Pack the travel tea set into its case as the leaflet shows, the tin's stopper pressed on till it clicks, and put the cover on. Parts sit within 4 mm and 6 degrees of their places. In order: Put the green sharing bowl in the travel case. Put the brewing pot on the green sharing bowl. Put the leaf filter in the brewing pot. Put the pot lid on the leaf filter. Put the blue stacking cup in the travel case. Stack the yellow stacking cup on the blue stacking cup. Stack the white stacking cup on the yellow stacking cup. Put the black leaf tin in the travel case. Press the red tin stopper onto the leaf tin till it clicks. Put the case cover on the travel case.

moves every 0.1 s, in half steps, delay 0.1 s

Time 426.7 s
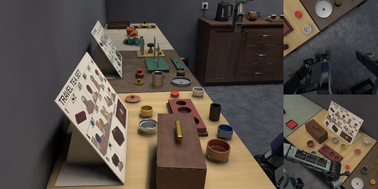C526 R612553539500600500525500597138e658454470

hold
B504498505
B513493519
B525486536
B537480551
B544477560
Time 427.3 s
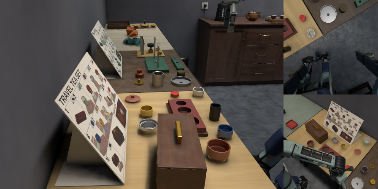C526 R600553539500600500518500598138e653454473

B547476564
B545477562
B539480554
B530485542
B517491525
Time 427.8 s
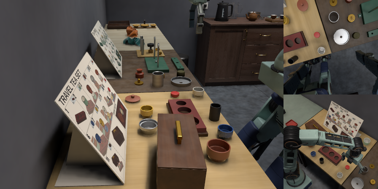C526 R561553536501600500496500600138e627454483

hold
hold
hold
hold
hold
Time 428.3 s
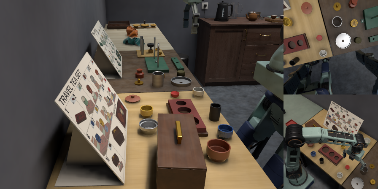C526 R557553534500600500493500600138e622454484

hold
R492504497
R480510494500502503500
R459516490499504504500
R442524484500506506493
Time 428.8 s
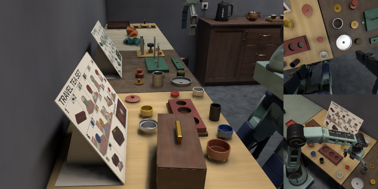C526 R554554534499600500494500600138e621454484

R422534479500508508500
R411538476500508508483
R404540475500508511500
R400542473500510511489
R402540473500510511500
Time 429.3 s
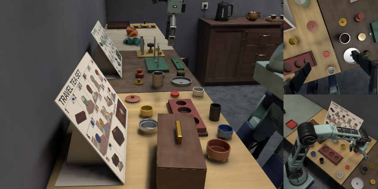C526 R531564528492600500502500600119e608459488

R402540473500508511484
R404540475501510513500
R404540475503510511486
R401540472503510511500
R401540475500508511500
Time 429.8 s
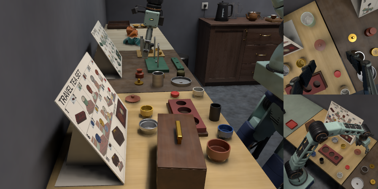C526 R507574521484599502510500599094e591468489

R404540475500508511500
R402540476501510513500
R402542473503510511500
R404542475503510511500
R404546475503510511500
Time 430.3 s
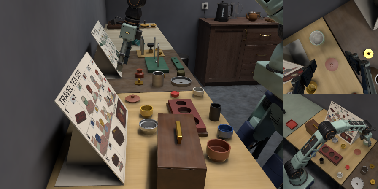C526 R477586514476597505520500598090e574483487

R407548475503508511500
R417550476503506511500
R431550479501506510500
R450548484501506507500
R469544489
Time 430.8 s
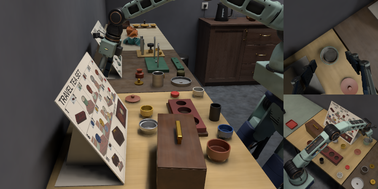C526 R455600507469595508527500596090e560504483

R484532493501500504500
R496520499
R501510501
hold
hold
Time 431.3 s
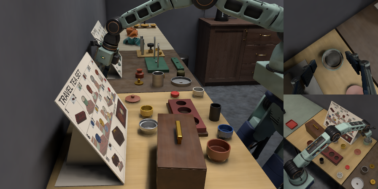C526 R453606506467594509527500596090e557512482

hold
hold
R500512503
R500526506
R500538506
R500540503
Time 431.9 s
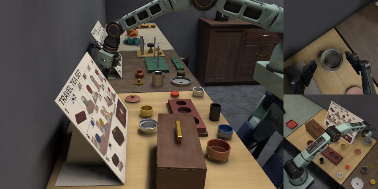C526 R453610507467594509527500596090e556513482

R500528500
R500516500
R500506500
hold
hold
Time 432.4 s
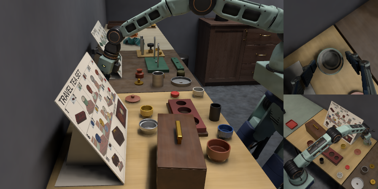C526 R453616507467594509527500596090e555517483

R500500500500500500460
R500500500500500500460
R500500500500500500460
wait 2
R500500500500500500460
R500500500500500500460
R500500500500500500490
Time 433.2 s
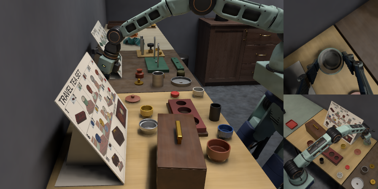C526 R453616507467594509527500596071e555517483

R500500500500500500490
R500500500500500500490
R500498500
R500490500
R503478500
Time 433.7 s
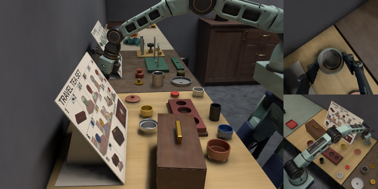C526 R453616507467594509527500596071e555516483

R517462503500502500500
R535450504500504500500
R561444504500506500500
R585448500500508500500
R598456496500510500500
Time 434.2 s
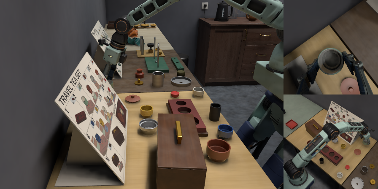C526 R463604508466594511531500595071e561502481

R603464487500512500500
R600474473501514499500
R598482456500516497500
R589488442500520497500
R583494433500522497500
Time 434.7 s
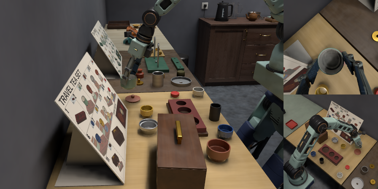C526 R489596500466593515543501590071e578478473

R582496426500522497500
R581498425500522497500
R576498426500522497500
R575498425500522497500
R576498421500522497500
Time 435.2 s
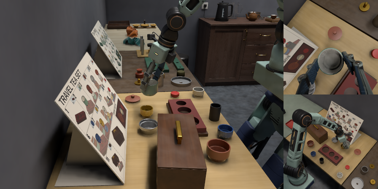C526 R511595480471593521560501580071e591469453

R578496422500522497500
R578498425500522497500
R576500424500522497500
R576504424501522499500
R574510429501520499500
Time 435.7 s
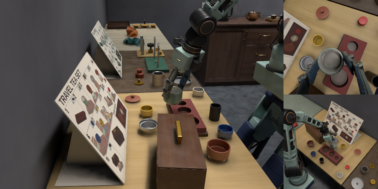C526 R531595461476594525574501567071e608465437

R562526441500516497500
R548540455499512499500
R527550473499508499500
R511548489
R501536499
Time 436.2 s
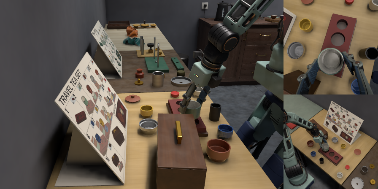C526 R546604446481594529583500556071e615470424

R500522500
hold
hold
R500500500
R500500500
hold
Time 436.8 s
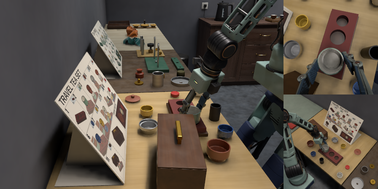C526 R546609446481594528583500556071e612472422

R499500499
R497502500
R497504500
R497506500
R500506500
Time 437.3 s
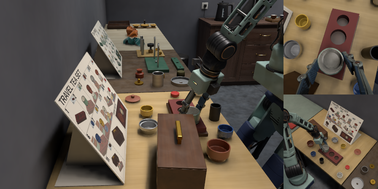C526 R545609446481594528583500556071e611473422

R500506500
hold
hold
hold
R500506500
R500512500500500500514
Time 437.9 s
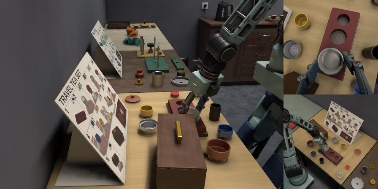C526 R545611446481594528583500556071e610474421

R500508500
R500502500
hold
R500498500
R500490500
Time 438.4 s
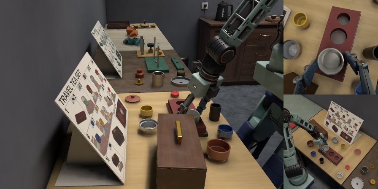C526 R545612446481594528583500556085e609475420

R500480500
R501460499
R503442497500498500500
R508424486497494497500
R517414472494488494503
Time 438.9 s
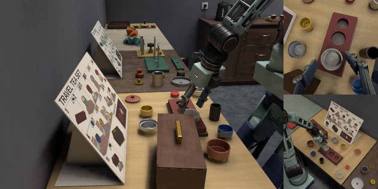C526 R546602446481594527582500557085e615469424

R524416456492482492500
R528426441490478490500
R531448429489474489500
R534474421489472486500
R534498415487470484500
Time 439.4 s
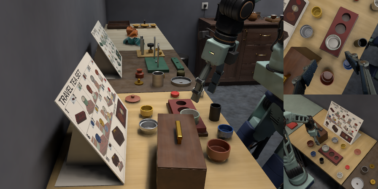C526 R553583431484598515569500572088e627458442

R532518417487470484503
R528544424490474484500
R521566434492478486500
R511576446492482489500
R506574460493486490500
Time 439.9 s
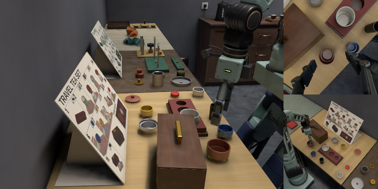C526 R560593410496600504549499587091e622461436

R503564475494490494500
R501552484496494496500
R501536493
R500522497
hold
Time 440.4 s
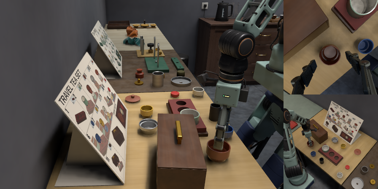C526 R561607405500600501544499590091e612469427

hold
R500500500
hold
R499504501
R499514501
R496526501
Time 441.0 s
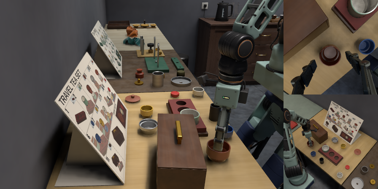C526 R561608405500600500544500590091e611469427

R496536501
R497540500
R499530499
R500516500
hold
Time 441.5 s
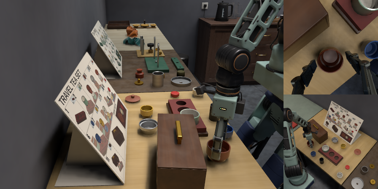C526 R560616405500600500544499590091e606474423

R501502501
hold
R500500500500500500460
R500500500500500500460
R500500500500500500460
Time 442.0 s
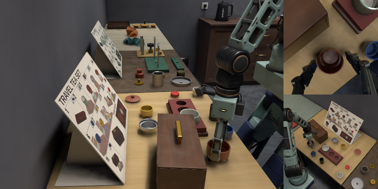C526 R560618405500600500544500590087e605474423

R500500500500500500460
R500500500500500500460
R500500500500500500490
R500500500500500500490
R500500500500500500490
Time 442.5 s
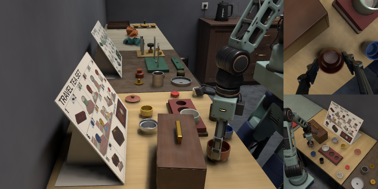C526 R560618405500600500544500590071e605474423

R500496500
R500486500
R500470506
R501452516
R503436531
R504424549499498499500
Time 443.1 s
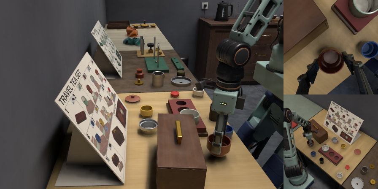C526 R560611407500600500544500590071e609471426

R504422564
R500422574
R493432578
R480442582
R468462581
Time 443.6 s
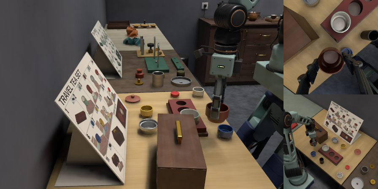C526 R561593422500600498543501590071e619458446

R455488574
R451514564e463514486
R448534555503502500500e450522476
R456544544503502503500e448526479
R470546527
